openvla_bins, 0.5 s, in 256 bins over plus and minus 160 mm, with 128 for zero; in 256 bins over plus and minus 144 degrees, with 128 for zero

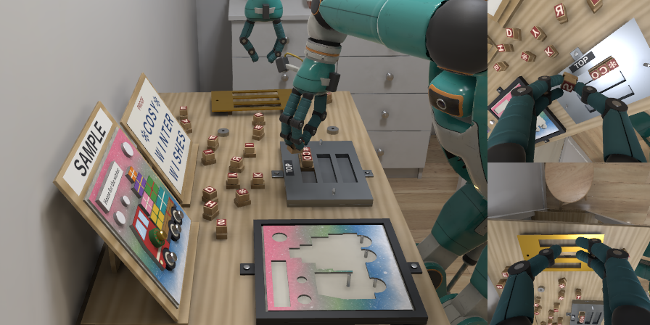R 47 -264 1401, 0 87 48, 100 -5 8, 21, tips 0 -20 146, 12 18 147, -12 19 147. L 102 -44 1029, -20 91 38, 63 -18 76, 15, tips 0 17 145, 12 -16 147, -12 -16 147. Base. Camera 1408, -1 -87 -49

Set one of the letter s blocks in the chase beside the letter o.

128 128 128 128 128 128 44 128 128 128 128 128 128 128 128 128 145 150 144 122 148 137 24 128 128 128 128 128 128 128 128 128 128 128 128
